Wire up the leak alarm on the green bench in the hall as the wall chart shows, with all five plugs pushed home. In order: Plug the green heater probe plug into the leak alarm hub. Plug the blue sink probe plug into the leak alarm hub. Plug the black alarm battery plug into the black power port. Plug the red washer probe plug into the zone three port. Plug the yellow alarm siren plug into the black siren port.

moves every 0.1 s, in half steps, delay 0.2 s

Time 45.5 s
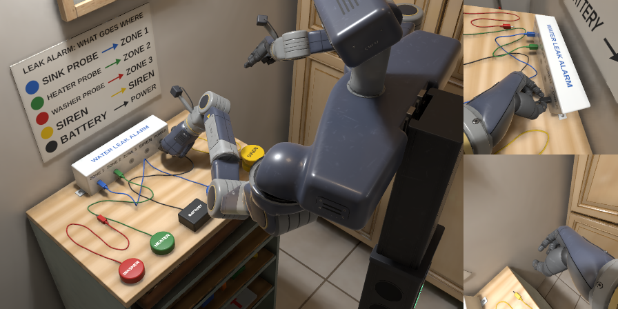C542 R510710589434572520529500596012t515527624i515566625m506544574r490540566l478539560e611673571 L447756551464569564560465572004t513465623i515435627m506455563r490457556l478458551e495725464

L501496497t501502501i500502499m500502505l500501504
Lm500501504r500500504
Lt500497500m500501504r500500502l500500502
Li500501500r500500502
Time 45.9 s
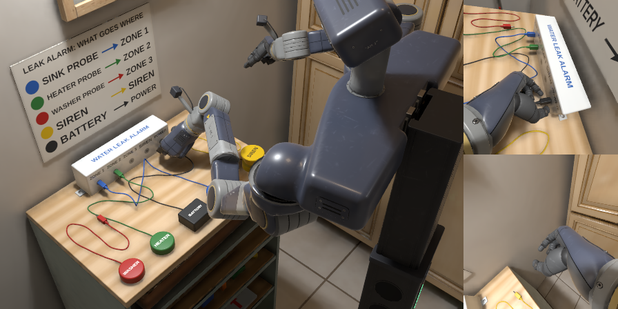C542 R509710589434572520529500596012t515527624i515566625m506544574r490540566l478539560e611673571 L447756551464569564560465572016t515476624i515432625m506457569r490460562l479460556e495725463

Lm500499502r500500502l500500502
hold
L502496496
L503480491m500499501
L502460479e488502489
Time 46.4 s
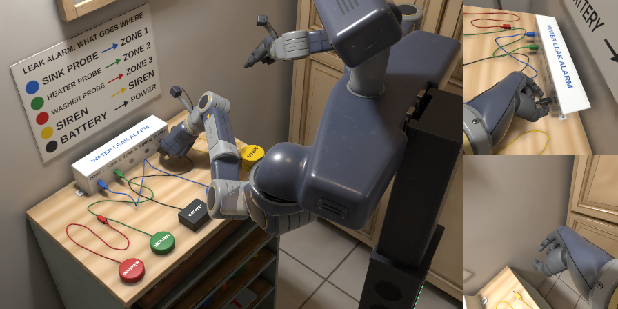C542 R509710589434572520529500596012t515527624i515566625m506544574r490540566l478539560e611673570 L447756551464568564560465572013t515473624i515433625m506457573r490459566l478461559e495725463

L497446453498500501500
L488444430497500502500
L479452417493500505500
L475464411490500510500
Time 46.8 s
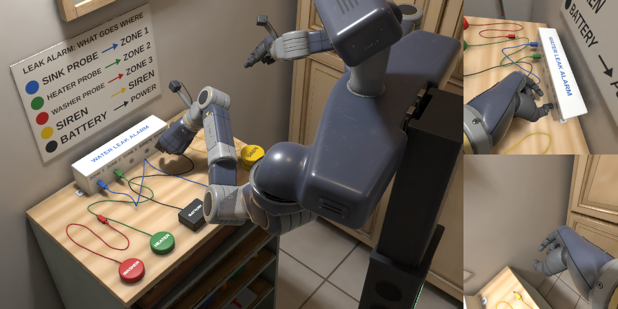C542 R509710589434572520529500596012t515527624i515566625m506544574r490540566l478539560e611673570 L446747544464569563560465572013t515473624i515433625m507456574r490459566l478460559e493726461

L472476407488500511500
L468484405486498512500
L467490406486498512500
L467496406488498511500
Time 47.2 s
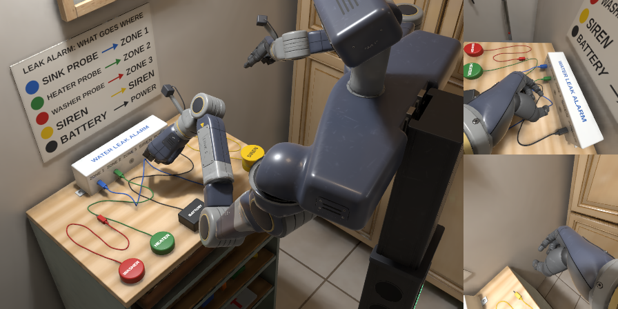C542 R509710589433572520529500596012t515527624i515566625m506544574r490540566l478539560e611673570 L441740525460571558562475574013t515473624i515433625m507456574r490459566l478460559e491733450

L466502405489498512500e504528439
L465506407489498512500
L465510407488498511500
L466516409488498511500
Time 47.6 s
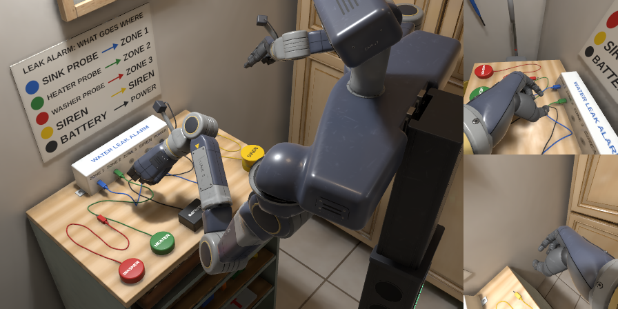C542 R509710589433572520529501596012t515527624i515566625m506544574r490540566l478539560e611673570 L433739504453572551563487576013t515473624i515433625m507456574r490459566l478460559e492740437

L466526412488498511500
L468532415489498512500
L473536429491500511500
L481540448491500508500
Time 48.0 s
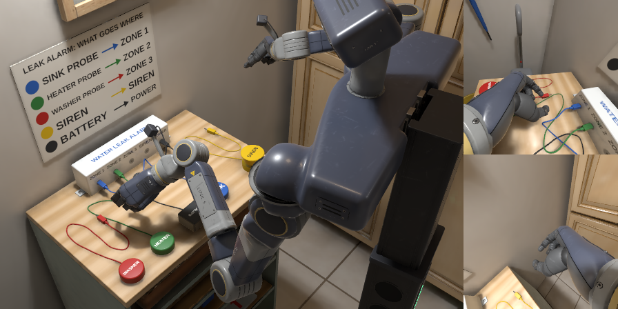C542 R509710589434572520529500596012t515527624i515566625m506544574r490540566l478539560e611673570 L425744485447572544563499578013t515473624i515433625m507456574r490459566l478460559e499745424

L488536469495498506500
L495528486496498505500
L498516494
hold
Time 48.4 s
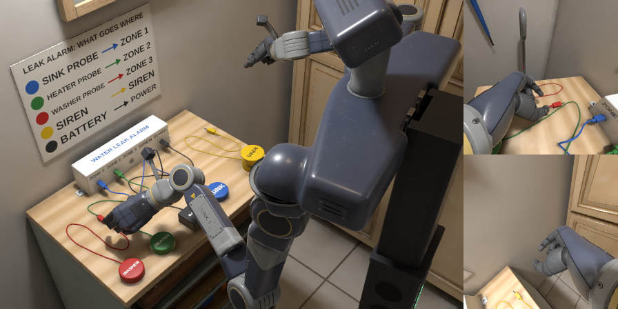C542 R509710589434572520529500596012t515527624i515566625m506544574r490540566l478539560e611673570 L421752475443572540563507578013t515473624i515433625m507456574r490459566l478460559e508749417

hold
hold
L492502506500496500500
L480508516500492500500
L468520527500490500500
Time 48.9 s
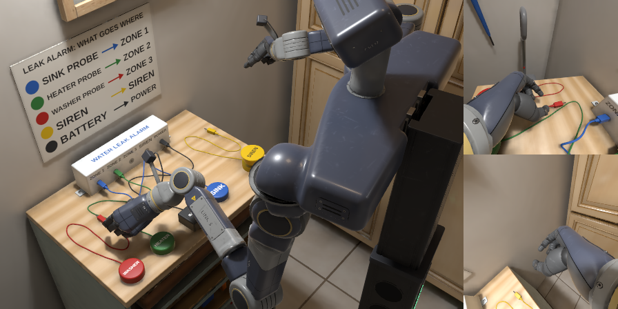C542 R509710589434572520529500596012t515527624i515566625m506544574r490540566l478539560e611673570 L421753475442571539563508578013t515473624i515433625m507456574r490459566l478460559e510749417

L464530532500490500500
L474530523
L490524510
L498516501502500499500
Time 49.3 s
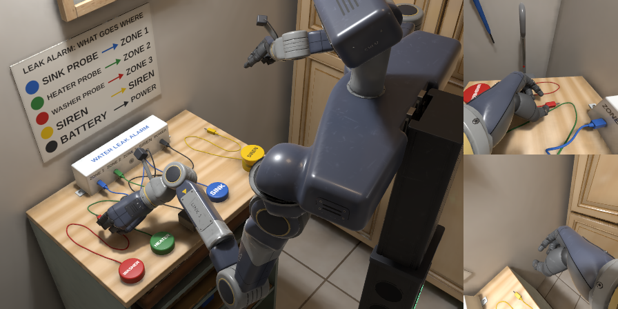C542 R509710589434572520529500596012t515527624i515566625m506544574r490540566l478539560e611673571 L414758481439572535557508582013t515473624i515433625m507456574r490459566l478460559e501747422

L501510497
hold
hold
L500500500t500497500i500504500
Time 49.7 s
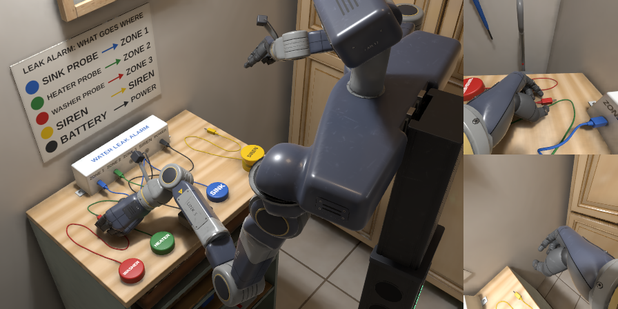C542 R510710589434572520529500596012t515527624i515566625m506544574r490540566l478539560e611673570 L413762482439572535556508582013t515473624i515433625m507456574r490459566l478460559e500746423

Lt500496500i500505500
Lt500496500i500505500
Lt500496500i501506500
Lt500497500i501505500
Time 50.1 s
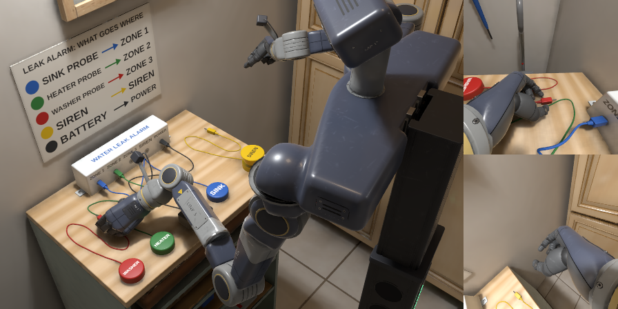C542 R509710589434572520529500596012t515527624i515566625m506544574r490540566l478539560e611673570 L413762482440572535556508582010t515471624i515436626m507456574r490459566l478460559e500746423

Lt500497500i501506500
Lt499496500i500506500
Lt500496499i501506498
Lt501486496i503515495m500500498r500500498l501500499
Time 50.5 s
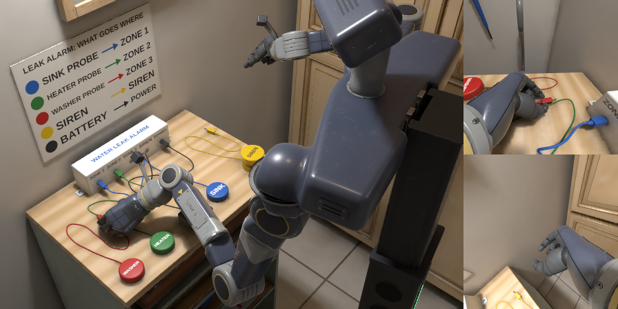C542 R509710589434572520529500596012t515527624i515566625m506544574r490540566l478539560e611673570 L413762482440572535556508582004t516467624i516441626m506456574r490459566l478460559e500746423

L501500497t502477492i504523490m500500497r500500497l501500497
Lt502475490i504524489m500500497
Li503524489m500500497r500500497
Lt503476491m500500497r500500497l501500498
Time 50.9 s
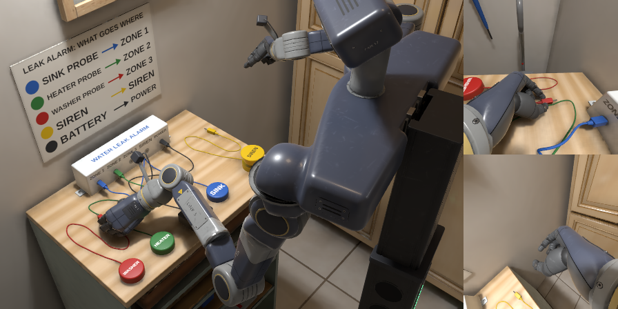C542 R509710589434572520529500596012t515527624i515566625m506544574r490540566l478539560e611673570 L413762482440572535557508582001t515466624i518444626m506456572r490459564l479460558e500746423

Lm500500497l501499498
Lt503476491m500500497r500500497l500499498
hold
Lm500500497r500499497l500500498
